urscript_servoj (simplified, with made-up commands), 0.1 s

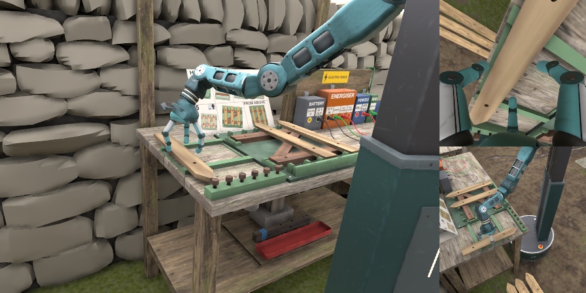R joints -45 42 50 37 -79 108, 419 426 35, 0 -1 -100, 40 -92 1, 95, tips 0 -56 153, 48 28 153, -48 28 153. Torso joints 701. Base. Camera -528 431 388, 93 -13 -35, -11 -99 6
servoj([-0.7807, 0.7296, 0.8769, 0.6516, -1.3706, 1.8834])
rq_move(91)
set_thumb([0.000, -0.056, 0.153])
set_index([0.048, 0.028, 0.153])
set_middle([-0.048, 0.028, 0.153])
set_torso([0.701])
set_base([0.000, 0.000, 0.0000])

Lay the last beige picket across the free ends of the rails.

servoj([-0.7805, 0.7370, 0.8130, 0.6594, -1.3260, 1.8470])
rq_move(112)
set_thumb([0.000, -0.048, 0.153])
set_index([0.041, 0.024, 0.153])
set_middle([-0.041, 0.024, 0.153])
set_base([0.000, 0.000, 0.0004])
